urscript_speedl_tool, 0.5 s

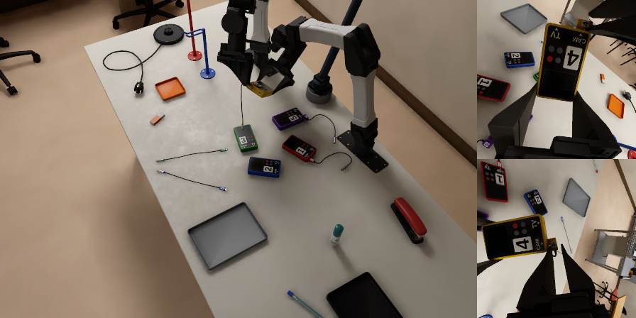R 13 902 969, -10 79 -61, -34 -60 -72, 18. L 79 977 1029, -57 59 -57, -79 -20 58, 65. Camera 1178, -1 80 60, 100 1 0

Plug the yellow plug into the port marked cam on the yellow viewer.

speedl(in_tool([0.004, 0.001, -0.035, 0.01, 0.02, -0.01]), a=5) # right
rq_move(195) # right
speedl(in_tool([0.007, 0.005, -0.003, -0.02, 0.04, 0.03]), a=5) # left
rq_move(70) # left
